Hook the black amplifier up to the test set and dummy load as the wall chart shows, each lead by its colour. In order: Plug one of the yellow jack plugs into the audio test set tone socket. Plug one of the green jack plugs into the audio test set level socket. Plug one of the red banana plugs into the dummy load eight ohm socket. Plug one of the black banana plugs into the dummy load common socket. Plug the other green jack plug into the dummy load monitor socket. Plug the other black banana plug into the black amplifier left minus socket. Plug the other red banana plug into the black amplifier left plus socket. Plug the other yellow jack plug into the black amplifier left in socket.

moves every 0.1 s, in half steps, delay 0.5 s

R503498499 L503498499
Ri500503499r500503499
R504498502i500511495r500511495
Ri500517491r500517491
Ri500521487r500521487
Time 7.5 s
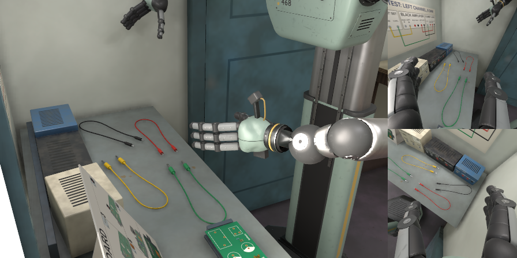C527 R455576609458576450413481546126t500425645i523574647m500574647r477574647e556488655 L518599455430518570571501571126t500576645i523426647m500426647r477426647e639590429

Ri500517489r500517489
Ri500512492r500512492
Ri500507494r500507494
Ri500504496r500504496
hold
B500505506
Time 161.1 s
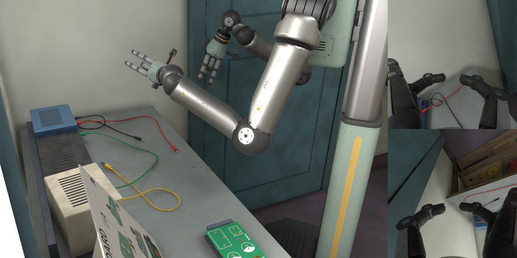C527 R514626629460591507494505400024t500478629i523603629m500520631r477602629e609625627 L461612592458527587574566515024t500522629i523399630m500480630r477399630e542618480

L491522459464478487500e512508557
L500536454463484480500e512506553
L514540458465490474500e510502548
L526538465472496473500e506500542
L532536475478500471500e503498534
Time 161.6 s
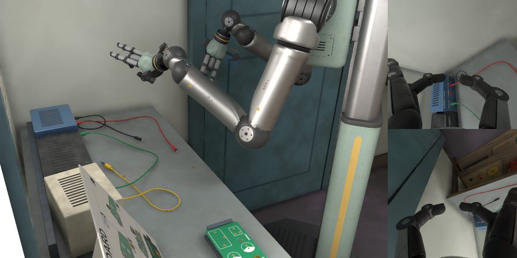C527 R514625629460591507494505400024t500478629i523603629m500520631r477602629e609625627 L447609586431543558560579513024t500522629i523399630m500480630r477399630e545622496

L535530480481502472500e500496530
L533522488486506477500e502496527
L529516493490506483500e502498520
L524510495493504486500e498498514
L514506497
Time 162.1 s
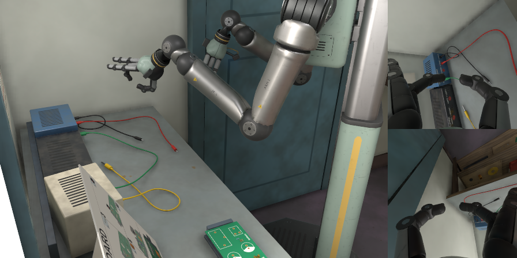C527 R514626629460591507494505400024t500478629i523603629m500520631r477602629e609625627 L450620575439571534575566497024t500522629i523399630m500480630r477399630e550623510

L504500500499500497500
hold
L503498499
hold
Lt500498500m500501500
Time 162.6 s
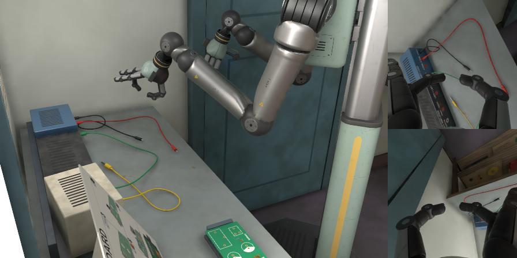C527 R514626629460591507494505400024t500478629i523603629m500520631r477602629e609625627 L458625572454584528585551487024t500522629i523399630m500480630r477399630e551623515

L499502497503496497500t500498499i500499499m500502499r500499499
L497510497506488496500t500498500m500501500
L496522498510476491500m500502499
L494532498516466487500t500497499i500501500m500505498r500501500
L492536499520458484500t500500501i500498498m500500501r500498498
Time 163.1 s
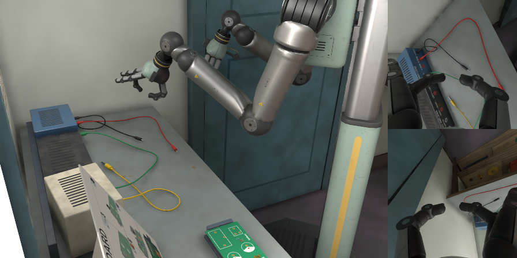C527 R514626629460591507494505400024t500478629i523603629m500520631r477602629e609625627 L458626572454584528585550487024t500522629i523399630m500480630r477399630e550623514

L490540498520454483500i500497497m500499501r500497497
L490542498519452482500i500496496r500497498
L492542499518452479500t500501500i500496496
L490540498512452477500r500497497
L490538498508452475500
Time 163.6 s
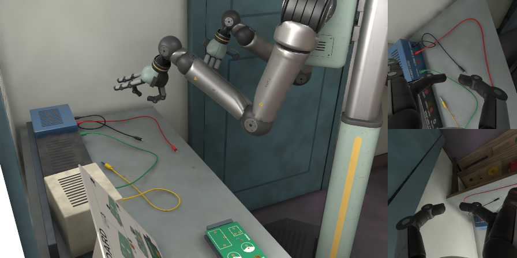C527 R514626629460591507494505400024t500478629i523603629m500520631r477602629e609625627 L456631572456585527590543510018t500519628i523401632m500483629r477401632e551623514

L490538498505452474500
L489540500501456472500
L487544501495464472500
L485548505488472471500
L483550508485484470500
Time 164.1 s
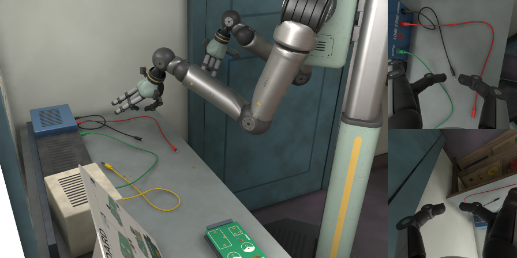C527 R514626629460591507494505400024t500478629i523603629m500520631r477602629e609625627 L454642572461589523582523552021t500520629i523401632m500482630r477399631e548622515

L485548509482494471500
L491534507486498477500
L494520504491500485500
L500508500
hold
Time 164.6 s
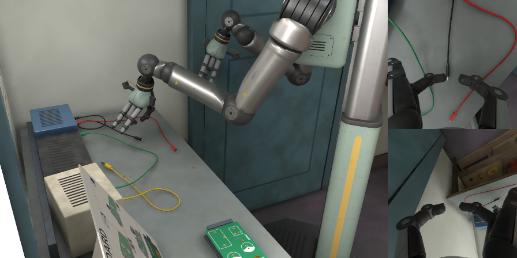C527 R514626629460591507494505400024t500478629i523603629m500520631r477602629e609625627 L450655572479598508560506580021t500520629i523401632m500482630r477397629e536616521

L501498498500500500500
hold
hold
L503500499
L503500497
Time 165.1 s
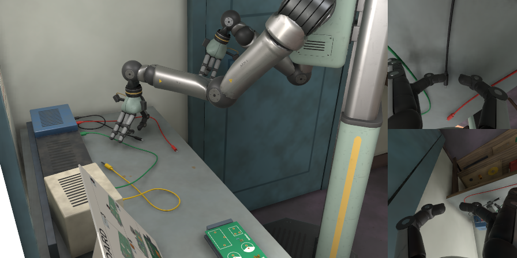C527 R514626629460591507494505400024t500478629i523603629m500520631r477602629e609625627 L448664573498600497559504581021t500520629i523401632m500482630r477397629e526607529

L505498493
L504498491
L503500488
L503500488500498500500
L503502488
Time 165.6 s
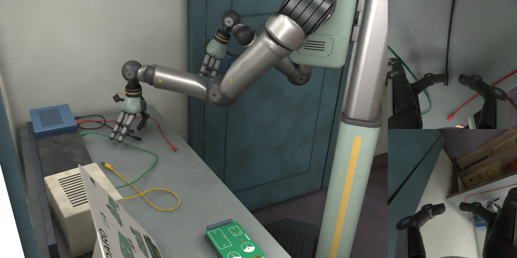C527 R514626629460591507494505400024t500478629i523603629m500520631r477602629e609625627 L447664573498600497559504581021t500520629i523401632m500482630r477397629e525607530

L505502489
L505500489
L505500489
L503500488
L502502490
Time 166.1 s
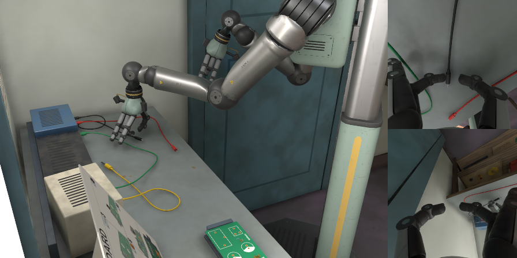C527 R514626629460591507494505400024t500478629i523603629m500520631r477602629e609625627 L448664571498600497558504581021t500520629i523401632m500482630r477397629e526608528

L502504494
L503508497
L503510499
L502510501
L502508501
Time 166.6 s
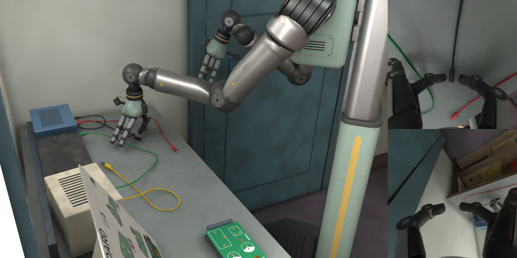C527 R514626629460591507494505400024t500478629i523603629m500520631r477602629e609625627 L449665568498600497558504581021t500520629i523401632m500482630r477397629e527610526

L503508499
L501508498
L501508498
L503498499
hold
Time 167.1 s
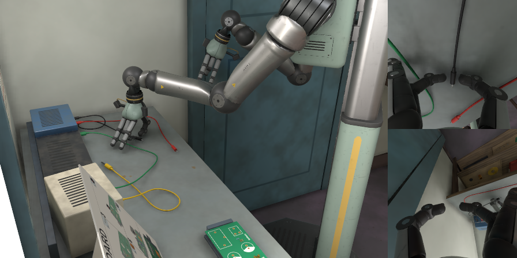C527 R514626629460591507494505400024t500478629i523603629m500520631r477602629e609625627 L449668568498600497558504581021t500520629i523401632m500482630r477397629e528610526

L501498498
hold
hold
hold
L501500498
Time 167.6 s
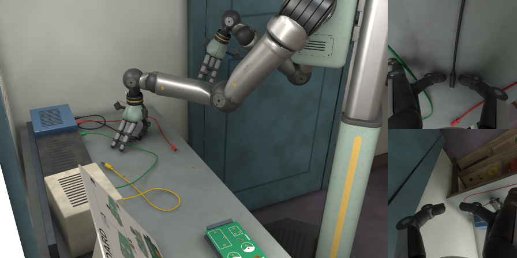C527 R514626629460591507494505400024t500478629i523603629m500520631r477602629e609625627 L449669568498600497558503581021t500520629i523401632m500482630r477397629e528610527

L503502499
L503502499
L503502499500498500500
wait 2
L500500500t500497501i500496497m500503500
L497500501t500496501m500505500
Lt500496501
Lt500496500m500505500
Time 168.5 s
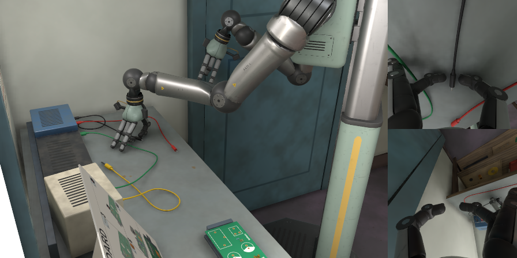C527 R514626629460591507494505400024t500478629i523603629m500520631r477602629e609625627 L449669568498600497557503582020t500520628i523401632m500482630r477397629e528610527

Lm500505500
Lt500497500m500505500
Lt500497501m500505500
Lt500501500m500501499
Lt500495496i500503502m500510493r500503503
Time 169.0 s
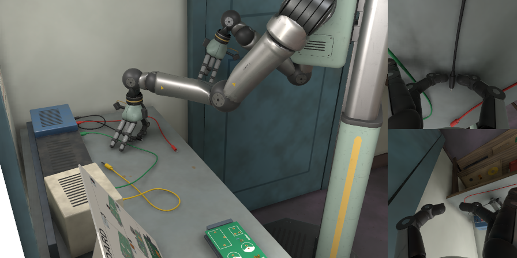C527 R514626630460591507494505400024t500478629i523603629m500520631r477602629e609625627 L448669568498600497557503582012t500516628i523398629m500486630r477397629e528609527

Lt500489492i500505505m500520485r500506505
Lt500484489i500506505m500525480
Li500506505m500523483r500506505
Lt500484490i500506505m500524483r500506505
Li500506505m500525482r500506505
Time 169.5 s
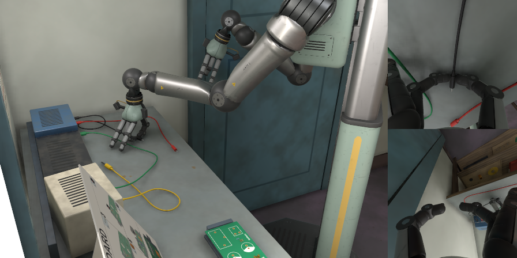C527 R514626629460591507494505400024t500478629i523603629m500520631r477602629e609625627 L448669568498600497557503582007t500514628i523398630m500490630r477398629e528609527

Li500506505m500525481r500506505
Lt500484490i500507505m500526480r500507505
hold
Li500492493r500491492
Li500488489r500487488
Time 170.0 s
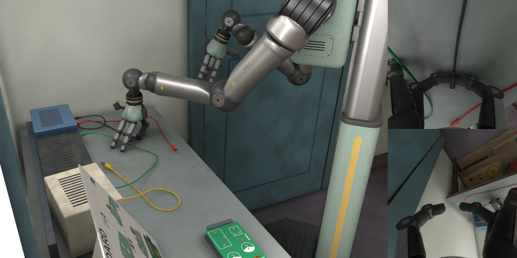C527 R514625629460591507494505400024t500478629i523603629m500520631r477602629e609625627 L448669568498600497557504582003t500513627i523404635m500492629r477404635e528609527

Li500487488r500485486
Li500496496r500496496
Li500503503r500503503
Li500506506
hold
hold
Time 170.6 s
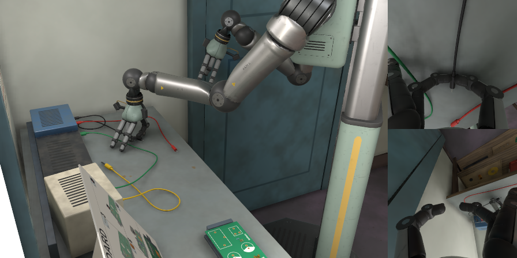C527 R514626629460591507494505400024t500478629i523603629m500520631r477602629e609625627 L448669568498600496557504582003t500512627i523396628m500492630r477396627e528609527

hold
hold
L502490501
L503480499502502501500
L499466497501506503500
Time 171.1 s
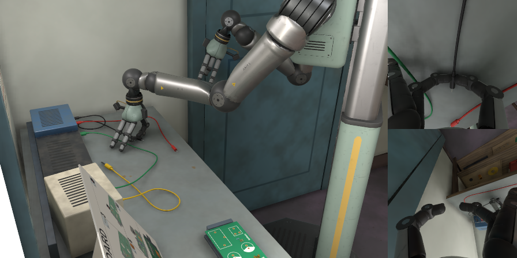C527 R514626629460591507494505400024t500478629i523603629m500520631r477602629e609625627 L448669568498600497557504582003t500512627i523400631m500492630r477398630e528609527

L498458495502512505500
L497456492504522510500
L496462490506532516500
L492466488507540520500
L490472487505546524500
L489474485504546526500
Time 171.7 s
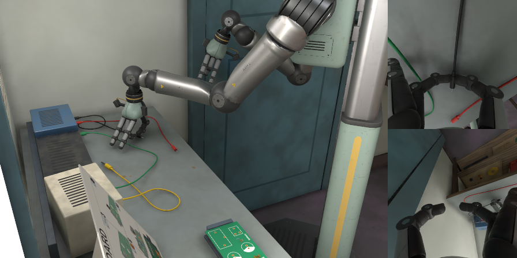C527 R514626629460591507494505400024t500478629i523603629m500520631r477602629e609625627 L448666568497600498559504581003t500512627i523401632m500492630r477398630e528610526

L489474485502546527500
L490476487499544528500
L490476487498544530500
L491474485496544531500
L491476485494542530500
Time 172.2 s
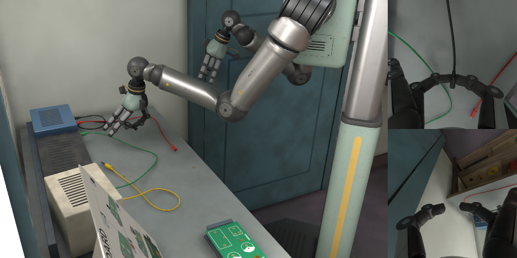C527 R514626629460591507494505400024t500478629i523603629m500520631r477602629e609625627 L445655565480598507583513554003t500512627i523401632m500492630r477398630e536616518

L488482486490542524500
L488488488486542518500
L486498487482544507500
L486506487478544500500
L485510489479544493500
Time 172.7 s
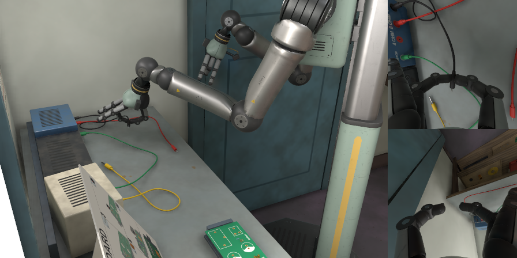C527 R514626629460591507494505400024t500478629i523603629m500520631r477602629e609625627 L442648562459589518591539515003t500512627i523401632m500492630r477398630e546621514

L486510487479546489500
L486512487479548489500
L485512489481546490500
L485512489481548488500
L486512487484548487500
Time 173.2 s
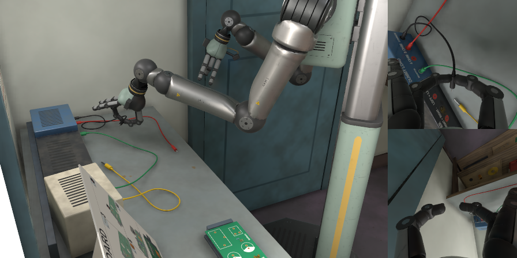C527 R514626629460591507494505400024t500478629i523603629m500520631r477602629e609625627 L438648559460589521584545470003t500512627i523401632m500492630r477398630e542620517

L482514486488546486500
L478516484489542489500
L472518484492532492500
L467522481496522494500
L465520481497512497500
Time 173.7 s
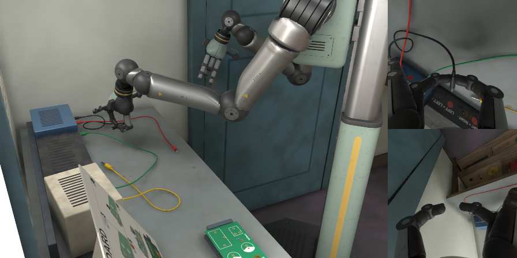C527 R514626629460591507494505400024t500478629i523603629m500520631r477602629e609625627 L434652556479596517564527428003t500512627i523401632m500492630r477398630e529612522

L468516482500504500500
L478508486
L486502492500500500500
L491498496
hold
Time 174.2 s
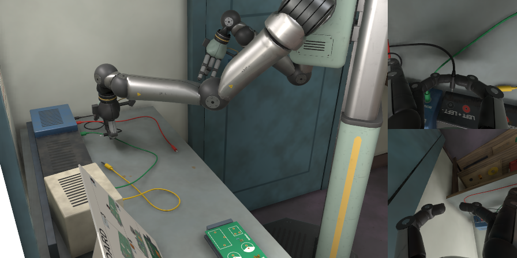C527 R514626629460591507494505400024t500478629i523603629m500520631r477602629e609625627 L427657552493599515542516411003t500512627i523401632m500492630r477398630e517604520

hold
L503496499
hold
hold
hold
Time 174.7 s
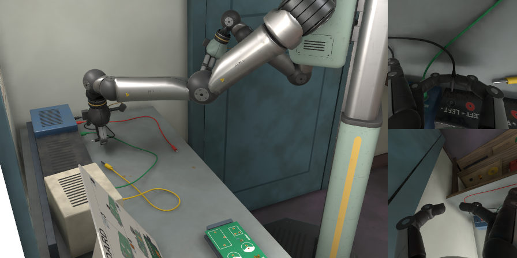C527 R514625629460591507494505400024t500478629i523603629m500520631r477602629e609625627 L421660549494599515540516410003t500512627i523401632m500492630r477398630e510598517

L500498500
L499498497
L497496497
L493496495
L492496494
L494498493
L493496495
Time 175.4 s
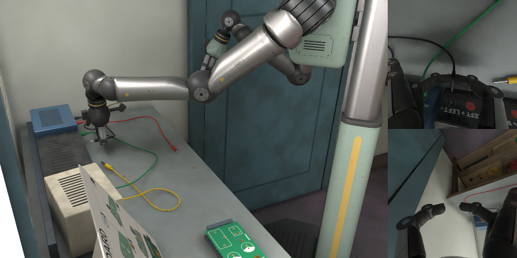C527 R514626629460591507494505400024t500478629i523603629m500520631r477602629e609625627 L420660549494599515540516410003t500512627i523401632m500492630r477398630e510598517

L493496495
L493496495
L493498495
L493496495499500502500
L493496495
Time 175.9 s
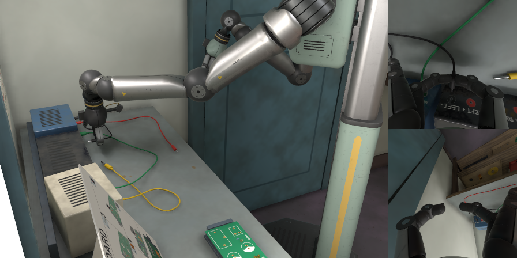C527 R514626629460591507494505400024t500478629i523603629m500520631r477602629e609625627 L418660547494599515540516410003t500512627i523401632m500492630r477398630e508596516

L492496494
L492496494504500502500
L493498495506500502500
L495498496506502502500
L495496496505504504500
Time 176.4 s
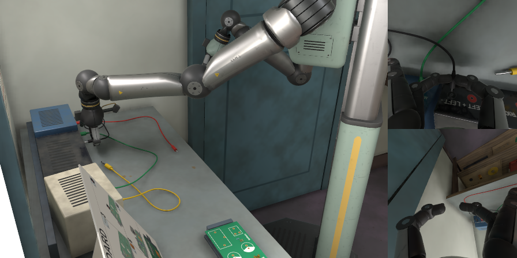C527 R514626629460591507494505400024t500478629i523603629m500520631r477602629e609625627 L415659546493599514540516410003t500512627i523401632m500492630r477398630e505593515

L493496495507504505500
L493496495507504505500
hold
L496498498502502501500
L498496499502502501500
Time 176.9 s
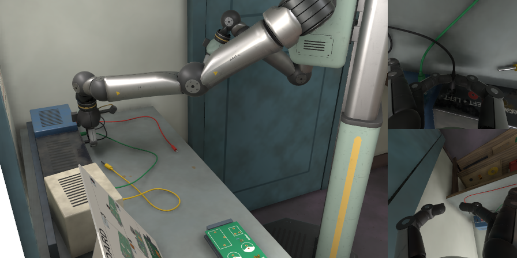C527 R514625629460591507494505400024t500478629i523603629m500520631r477602629e609625627 L413659545492598518538520410003t500513627i523401632m500492630r477398630e504591514

hold
hold
L499496497504500502500
L497496497515496506500
L495496496528494512500
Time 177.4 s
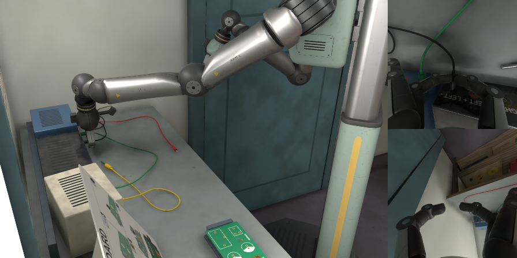C527 R514625629460591507494505400024t500478629i523603629m500520631r477602629e609625627 L412659545490597522536524410003t500513627i523401632m500492630r477398630e504591513

L495496496526492522500
L494496493513488530500i500498498r500503503
L494494493495488526500r500506505
L492492494478488521500r500506505
L492492494469488517500
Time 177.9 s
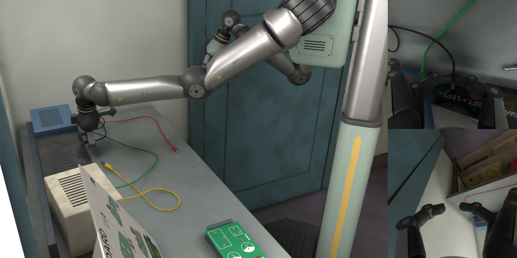C527 R514626629460591507494505400024t500478629i523603629m500520631r477602629e609625627 L412659545485594531536535413003t500513627i523401632m500492630r477399630e507596513

L492492494466490518500
L490492493466492518500
L490492493470492520500
L491490492486492527500
L489490489505494530500r500493494
